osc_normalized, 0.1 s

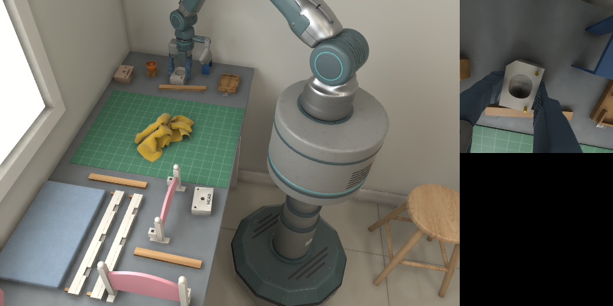R 617 130 23, 0 0 -100, -77 -64 0, 55. Base. Camera -478 821 958, 51 -45 -73, -62 -79 5

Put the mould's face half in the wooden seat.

[-0.001, -0.004, 0.042, 0.000, 0.001, -0.015, -0.02, 0.000, 0.000, 0.000]
